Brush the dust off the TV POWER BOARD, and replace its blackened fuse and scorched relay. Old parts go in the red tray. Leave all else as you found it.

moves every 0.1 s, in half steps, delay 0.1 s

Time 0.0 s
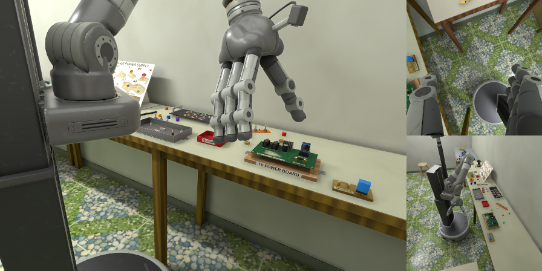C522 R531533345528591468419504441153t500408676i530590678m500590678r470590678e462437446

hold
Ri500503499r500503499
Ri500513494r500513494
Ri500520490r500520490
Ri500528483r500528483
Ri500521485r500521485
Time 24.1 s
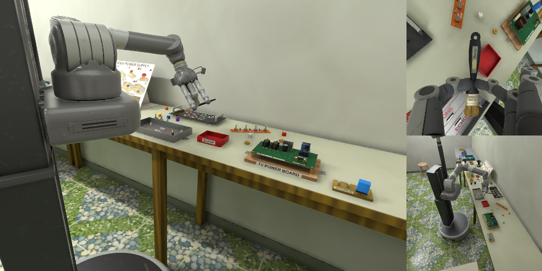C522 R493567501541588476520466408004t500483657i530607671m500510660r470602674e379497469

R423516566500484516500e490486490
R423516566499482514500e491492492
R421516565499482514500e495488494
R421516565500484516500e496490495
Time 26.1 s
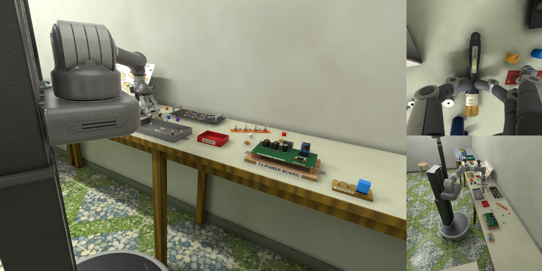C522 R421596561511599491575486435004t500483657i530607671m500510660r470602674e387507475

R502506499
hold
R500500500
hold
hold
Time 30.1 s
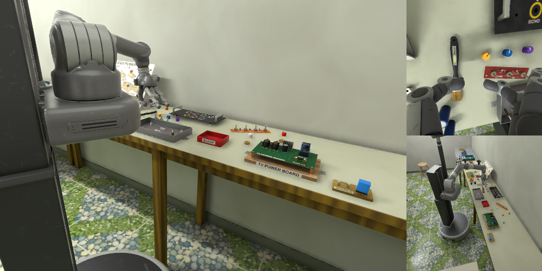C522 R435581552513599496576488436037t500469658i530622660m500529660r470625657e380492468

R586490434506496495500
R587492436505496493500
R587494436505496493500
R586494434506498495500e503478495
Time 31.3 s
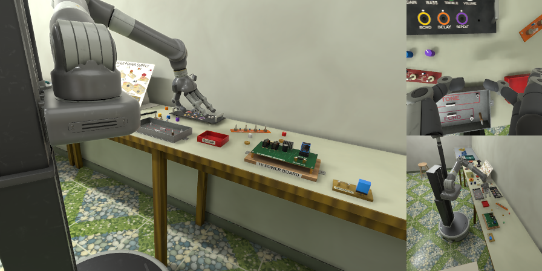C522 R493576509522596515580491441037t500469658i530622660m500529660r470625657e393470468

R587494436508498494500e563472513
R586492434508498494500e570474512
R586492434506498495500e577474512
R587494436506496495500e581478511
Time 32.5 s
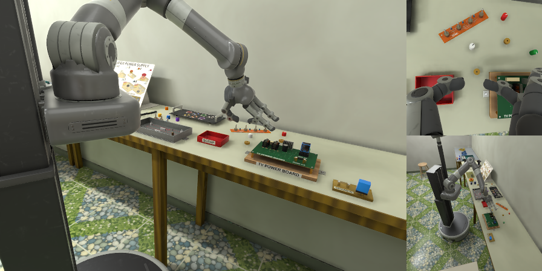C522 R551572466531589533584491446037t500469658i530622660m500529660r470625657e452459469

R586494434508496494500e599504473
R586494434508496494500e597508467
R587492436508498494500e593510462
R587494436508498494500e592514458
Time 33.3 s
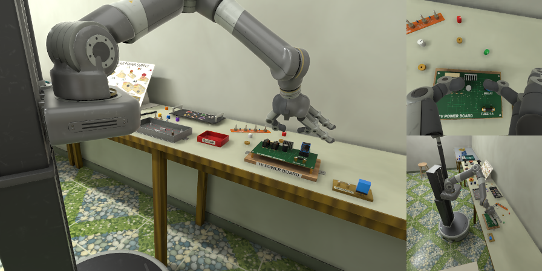C522 R589570438535582544586490450037t500469658i530622660m500529660r470625657e493466451

R540536470
R515538490502500496500
R501532502
R498524501
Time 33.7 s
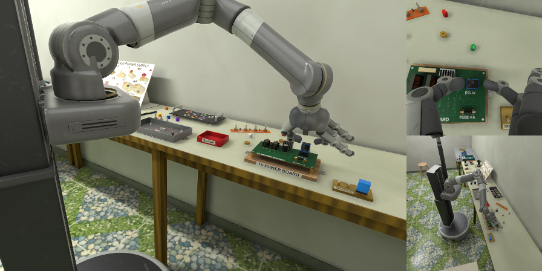C522 R597578432537580547586490450037t500469658i530622660m500529660r470625657e501473447

R499516498
R500508500
hold
hold
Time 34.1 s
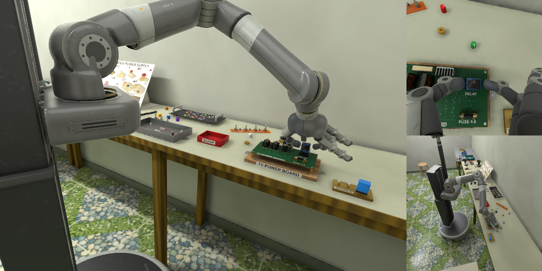C522 R597581432537580547586489450037t500469658i530622660m500529660r470625657e501474448

hold
R499500498t500504500i500503497m500496500
Rt500505500m500495500
hold
Rt500504500m500495501
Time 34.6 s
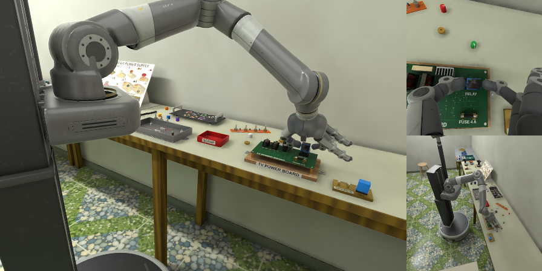C522 R596581432537580547586489450029t500472658i530621660m500525660r470625657e501474448

Rm500495501
Rt500498500m500495500
Rt500501499m500496498
Rt500507496i500500499m500488493r500497503
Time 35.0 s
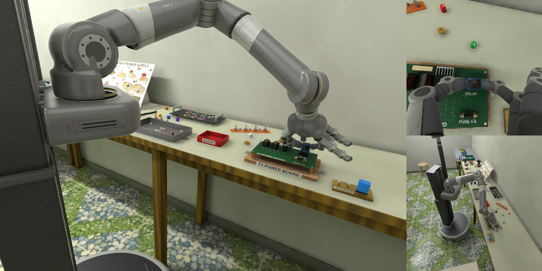C522 R596581432537580547586489450026t500472658i530621660m500521661r470625657e501474448

Rt500513493i500497503m500481488r500493506
Rt500514493i500494505m500479488r500491508
Rt500515493i500494505m500478488r500492506
R500490500i500493505r500492506
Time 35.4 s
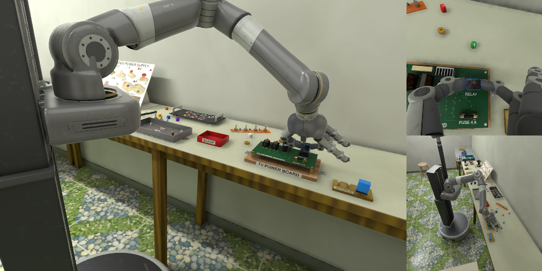C522 R596581432537580547586489450022t500474657i530615665m500520659r470616665e501474448

R500484500500500500500i500494504r500494505
R500476500i500496503
R500466500i500495503r500499500
R496458501r500498501
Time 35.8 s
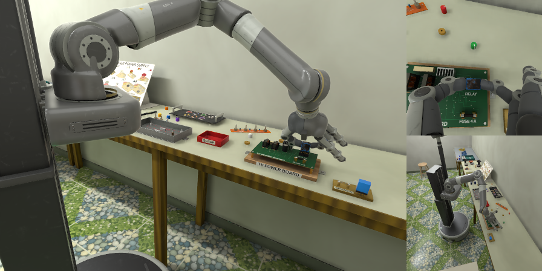C522 R597577432537580547586489450022t500475658i530608670m500520659r470608670e500471447

R485468504i500498501r500495503
R464470519498498501500i500497501r500494503e464472516
R437472534498496501500i500496502r500495503e448464528
R418480545500496500500i500496502r500496502e436460529
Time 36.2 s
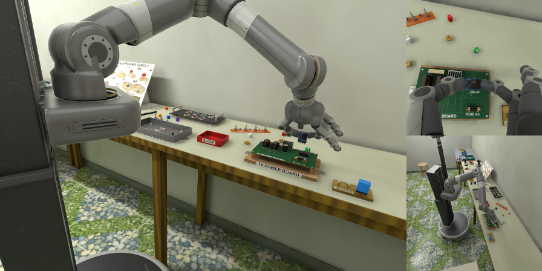C522 R589570436536581547587489451022t500475658i530603673m500520659r470602673e492464451

R412492547500494500500i500495503r500496502e433462529
R410500548e432466528
R409502549501494502500e432470525
R409506549501494502500i500499500r500497501
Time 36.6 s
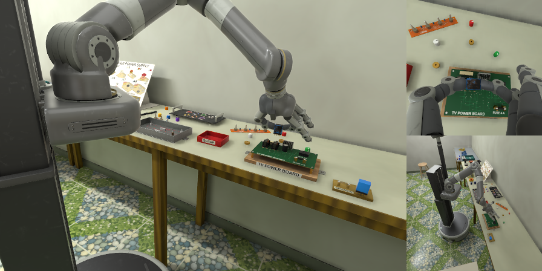C522 R569569447535580548588489454022t500475658i530599675m500520659r470599675e477457457

R409506549498494501500
R410504548498494501500
R407504548501494502500i500498501m500478488r500498501
R409506547501494502500
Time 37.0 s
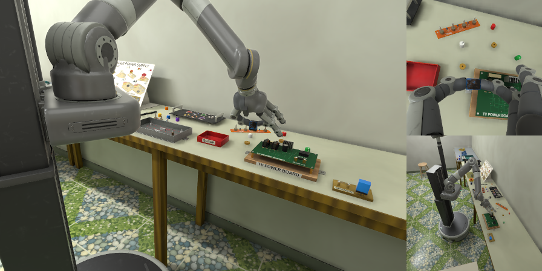C522 R548570458533580550590489458022t500475658i530598675m500520659r470596676e460451461

R410508548500494500500e422488515
R411516550500494500500
R416524546
R434532533501496502500
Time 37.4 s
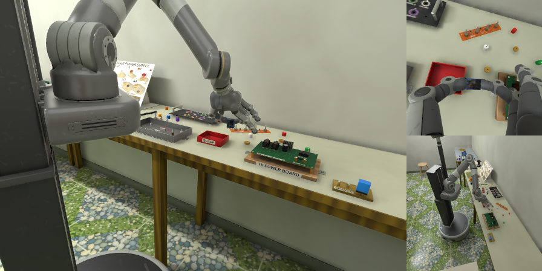C522 R529574468532580550591489461022t500475658i530596676m500520659r470595677e443449464

R455538524
R477534513
R491522505
R497512500
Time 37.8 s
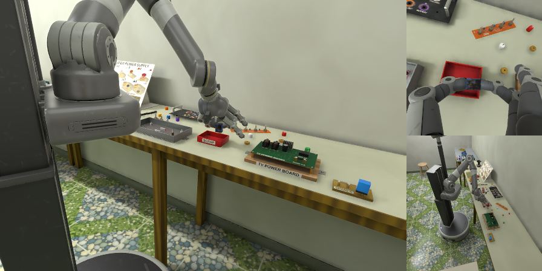C522 R522581472531580551592489462022t500475658i530596676m500520659r470595677e440454468

R500506500
hold
hold
hold
R502502499497496500500
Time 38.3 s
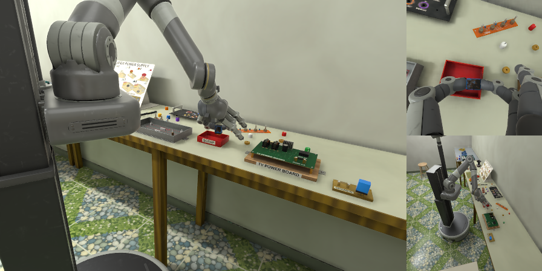C522 R522581472531580551592489462022t500475658i530596676m500520659r470595677e440455469

R503508500496492501500
R503524503494490502500
R503538503494492502500
R501536502497496500500
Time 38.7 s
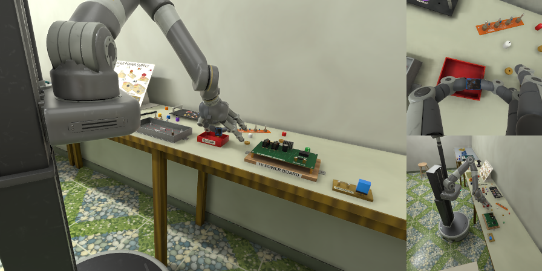C522 R523587472526583550594489468022t500475658i530596676m500520659r470595677e444459471

R500524500
R499514498
hold
R500502500
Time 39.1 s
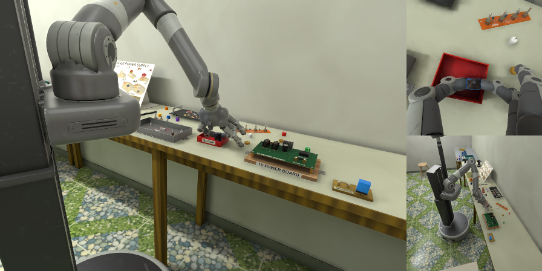C522 R523590472527582550594489469022t500475658i530596676m500520659r470595677e445463473

hold
hold
Rt500508496m500488495
Rt500501500m500499500
Rt500498500m500501500
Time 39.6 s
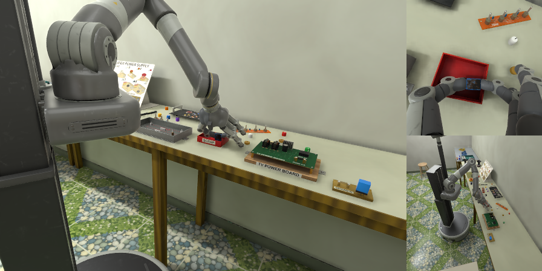C522 R523590472527582550594489469023t500475658i530596676m500521660r470595677e445463473

Rt500497500m500502500
Rt500496500m500502499
Rt500495500i500508496m500505499r500509496
Ri500517490m500505500r500517491
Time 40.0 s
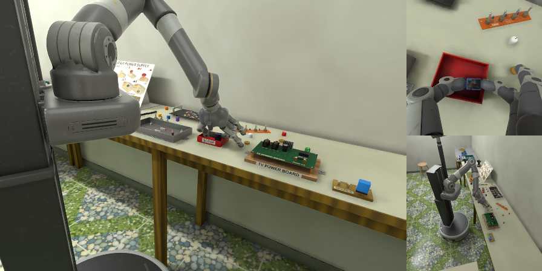C522 R523590472527583550594489469030t500471658i530597675m500524660r470597676e445463473

Rt500499500i500517490r500517490
Rt500501500i500516489r500514490
Ri500513490r500512491
R502494499i500510492r500511491
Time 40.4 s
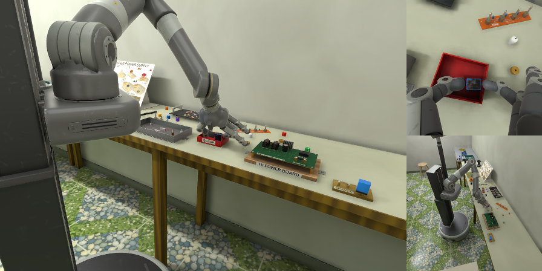C522 R523590472527583550594489469035t500470658i530618663m500527660r470616664e445463473

R502480499r500508493
R506460495500504503500i500503497r500505496
R514438486499510508500
R533436470498524520500i500501499e511442457
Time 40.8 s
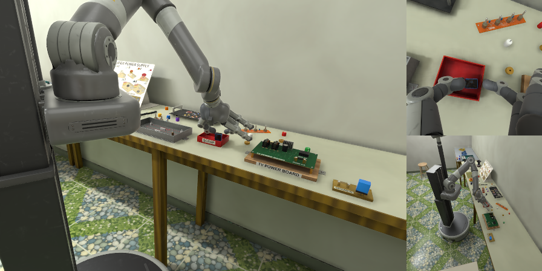C522 R524582471526583549593491465034t500470658i530622659m500527660r470625657e444454468

R560452450497540531500i500504496e538462464
R580470437496552537500e561486476
R585482430494560536500i500504496
R584486428492562535500i500503497
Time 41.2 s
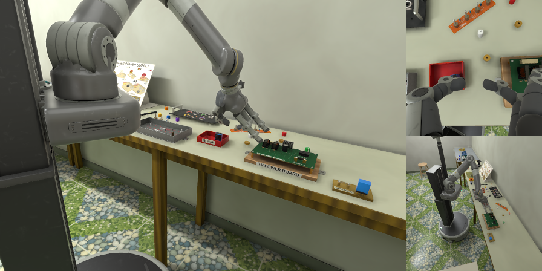C522 R540574458520590538574512433034t500470658i530622659m500527660r470625657e455450462

R582490430491562533500
R583492431491564530500i500503497e566552511
R583492431490564529500e567560512
R582492433488564526500e570562507
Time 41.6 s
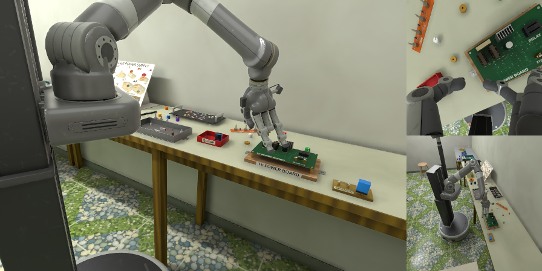C522 R558572442512596524530519406034t500470658i530621660m500527660r470625657e470460463

R583492431487566521500i500503497e572564500
R583496431485568520500e575570493
R583498431486568517500e575572484
R576506438485560513500i500503497e573572479
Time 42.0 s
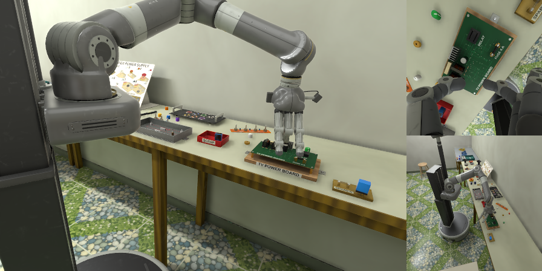C522 R576571426504600509477509403034t500470658i530620661m500527660r470625657e487475461

R562518446486550509500e562566478
R542522463491536505500e543552483
R523522481496518501500i500503497
R509516492497506500500
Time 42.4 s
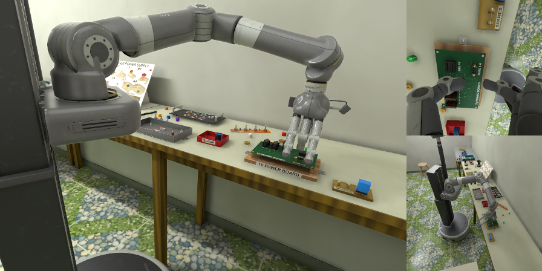C522 R586576417499600500450500413034t500470658i530618663m500527660r470625657e498487457

R502510499499502498500i500503497
Ri500503497
R498502501
hold
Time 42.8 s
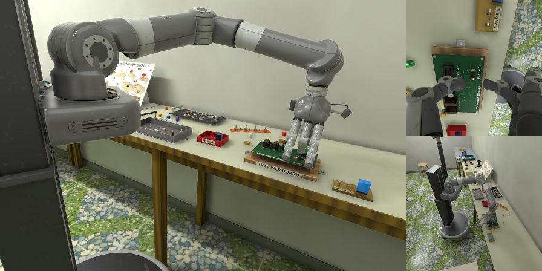C522 R586577417500600500449500414034t500470658i530616664m500527660r470625657e498488457

hold
Ri500506495
R500504500t500505500i500509492m500495500
R500512500
R500522500m500495500
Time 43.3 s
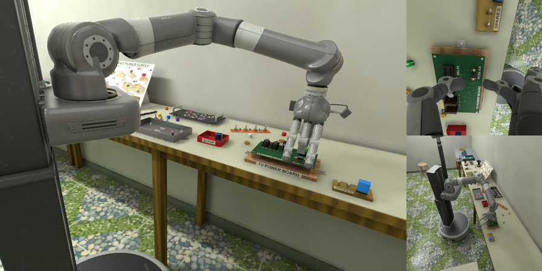C522 R586578417500600500450500414030t500472658i530618662m500525660r470625657e498489457

R500530500t500503500m500495500
R500530500m500495500
R500526500t500503500
R500520500t500504500
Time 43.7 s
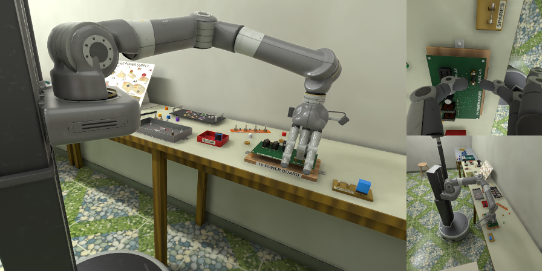C522 R586584417500600500450500414021t500476658i530620662m500519660r470625657e499492458

R500516500t500504500
R500512500t500501499i500504496m500496499r500499500
R500508500t500502500i500505495m500499500r500500499
Rt500502499i500504496m500496499r500499500
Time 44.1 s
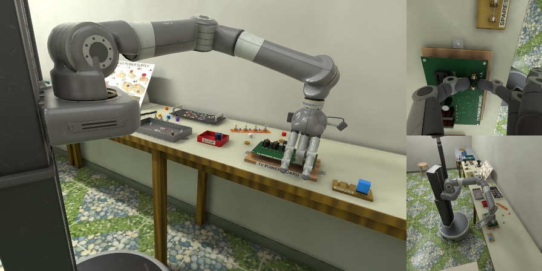C522 R586587417500600500450500414015t500479658i530619662m500517660r470623658e499494458

Rt500501500i500505496m500502500r500502499
Rm500502501
hold
Ri500504496
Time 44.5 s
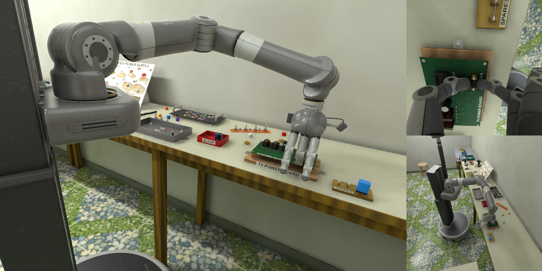C522 R586587417500600500450500414015t500480658i530622660m500517660r470625656e499494458

Rt500505500m500495500
Ri500502498
Rt500505500m500495500
Rt500504500m500495500
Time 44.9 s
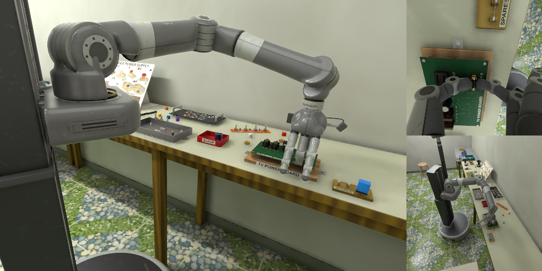C522 R586587417500600500450500414006t500484658i530621660m500513660r470625657e499494458

Rt500499500m500495500
Rm500498500
Rt500504497i500502498m500492495r500498502
Rt500511494i500498502m500485490r500494505
R500500500t500515491i500494505m500479485r500492507
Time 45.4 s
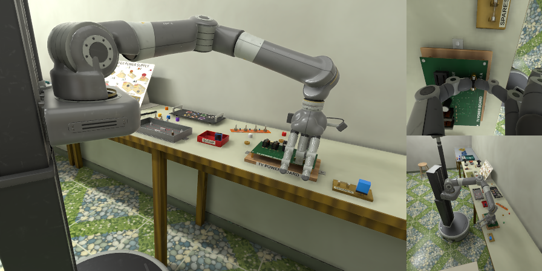C522 R586587417500600500450500414002t500485657i530621660m500510660r470624658e499494458

Rt500513492i500492506r500492506
R500496500t500513493i500492506m500479487r500492506
R500488500i500493505r500492506
R500482500i500493505r500492505
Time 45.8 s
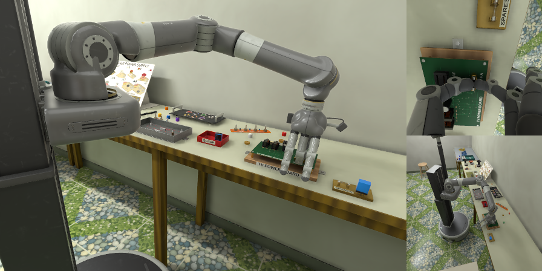C522 R586587417500600500450500414000t500487657i530612667m500509659r470614666e499493458

R500480500t500513493i500494504r500492505
R500478500m500480486r500493504
R500472500t500513492i500499500m500479486r500492504
R489462509503490500500i500499500r500493504e485472504
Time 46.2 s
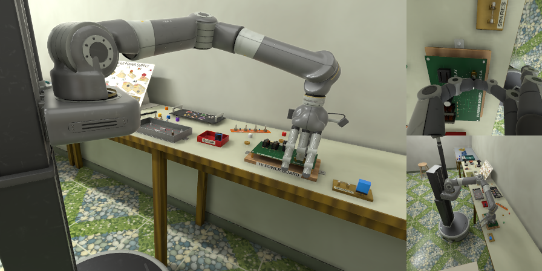C522 R586582417500600500450500414000t500488657i530606672m500508660r470605671e498490457

R470454527506472498500i500498501r500494503e467452514
R452454545509454495500i500495503r500495502e450436521
R435466559511440494500
R425480567511430491500m500479485r500497501
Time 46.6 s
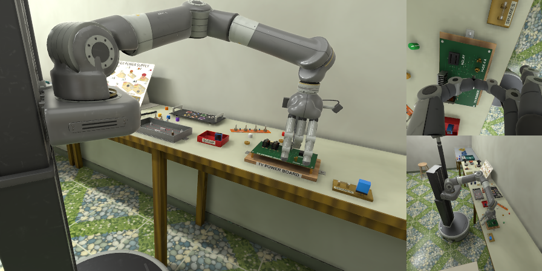C522 R578573425503600506474506404000t500488657i530603673m500508660r470597675e488477461

R424488571512428490500
R424492571513428487500
R424496571512428483500e429434499
R424496571510428481500e431440495
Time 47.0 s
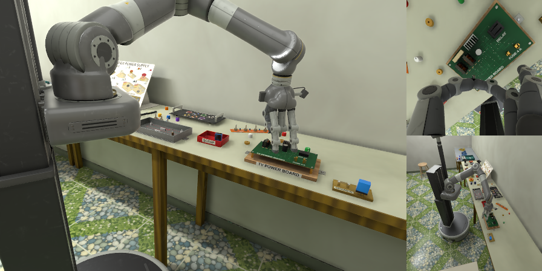C522 R561571441506598517529515406000t500488657i530601674m500508660r470595676e472460462

R424496571509430480500
R424496571508430478500
R422496569508430475500
R422498569507430474500e444450473
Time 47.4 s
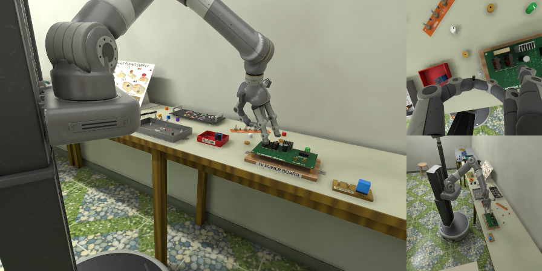C522 R545570457511595529576510436000t500488657i530601674m500508660r470595676e457446458

R424502571507432471500e448460478
R425512570507434471500e456470482
R428526567506436469500e467484491
R442540556504448473500e479504509
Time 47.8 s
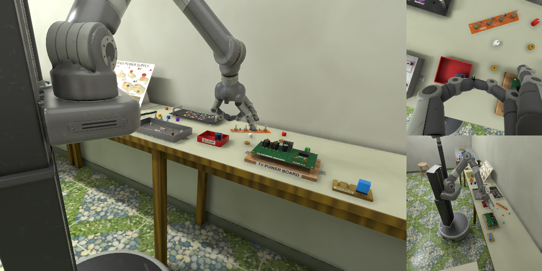C522 R528572473514591540598492483000t500488657i530601674m500508660r470595676e447440454

R460552536502466480500
R478550521501480489500
R492534509
R498518501
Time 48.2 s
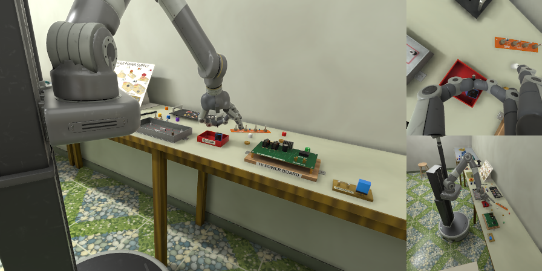C522 R520582480516588544598479506000t500488657i530601674m500508660r470595676e446445460

R499510498
R500506500
hold
hold
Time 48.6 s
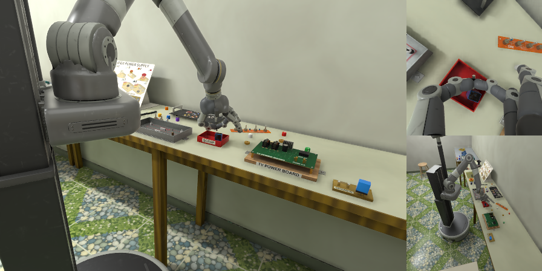C522 R520584480516588544598479506000t500488657i530601674m500508660r470595676e447447461

hold
R502506499500504500500
R502514496500508500500
R502532496500508500500
R503544497502508499500
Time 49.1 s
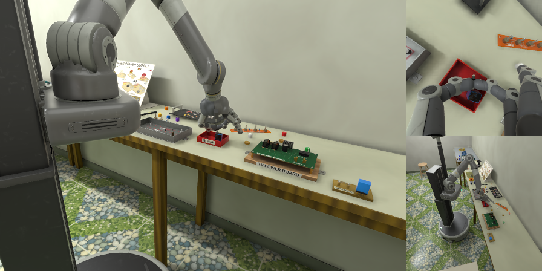C522 R520586480517588544598479502000t500488657i530601674m500508660r470595676e448450463

R503538497
R502526499
R500514500500500500500
hold
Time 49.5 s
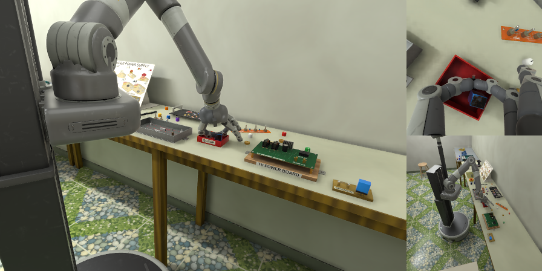C522 R521594479519588544598479500000t500488657i530601674m500508660r470595676e449456467

R498502501
hold
hold
hold
Rt500507496m500489493
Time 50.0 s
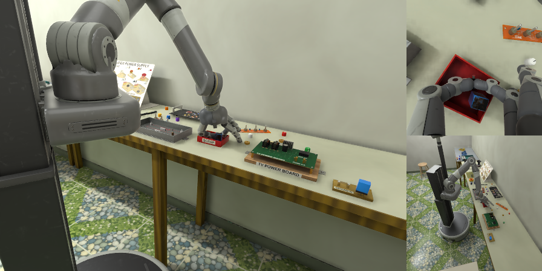C522 R521594480519588544598479500000t500488657i530601674m500508660r470595676e449456468

Rt500499500m500499500
Rt500498500m500501500
Rt500497500m500503500
Rt500496500m500504500
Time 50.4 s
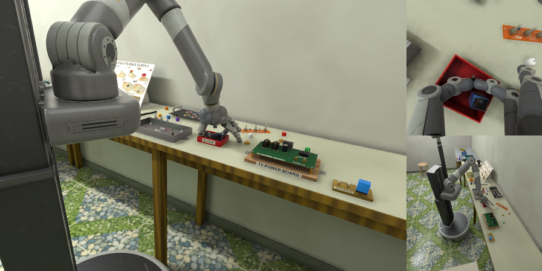C522 R521594480519588544598479500000t500486657i530601674m500509660r470595676e449456468

Rt500496500i500507496m500506500r500508496
Rt500498500i500514491m500505500r500516491
Ri500518488r500517491
Ri500515488r500516490
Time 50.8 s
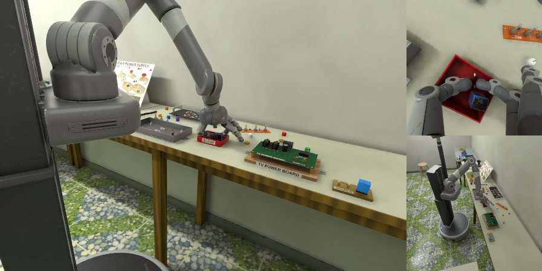C522 R521594480519588544598479500009t500483657i530613667m500515660r470609669e449456468

Ri500510492r500513490
R502492499i500507494r500511491
R502480499
R500460497
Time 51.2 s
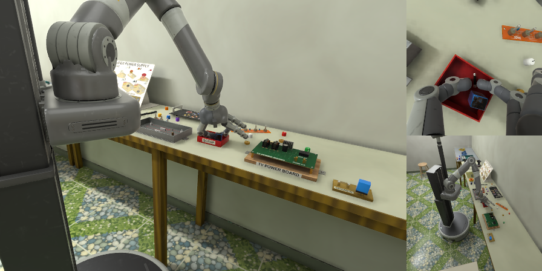C522 R521592479519588544598479500010t500483657i530624658m500515660r470623658e449454466

R503434495500502503500
R519422482499512508500r500501499
R542428460499526514500e509450451
R562450443498536520500e527476470
